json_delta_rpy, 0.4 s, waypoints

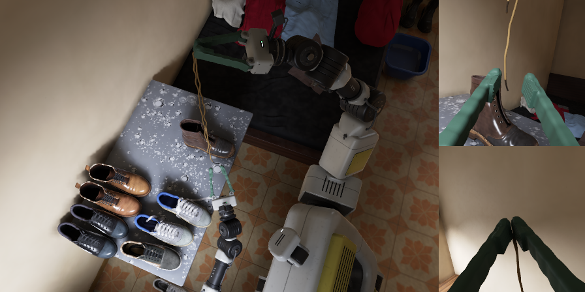R 589 -275 959, 84 48 26, 50 -87 0, 0. L 566 -235 236, 55 -78 31, -82 -57 0, 30. Camera 352 135 1540, 17 -34 -93, -93 -38 -4

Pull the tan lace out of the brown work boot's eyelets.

{"right": {"position": {"x": -0.2, "y": -0.2, "z": 0.1}, "grip": 0.02}, "left": {"position": {"x": 1.4, "y": -5.0, "z": 1.6}, "rotation": {"roll": -1.6, "pitch": -1.0, "yaw": -0.2}}}
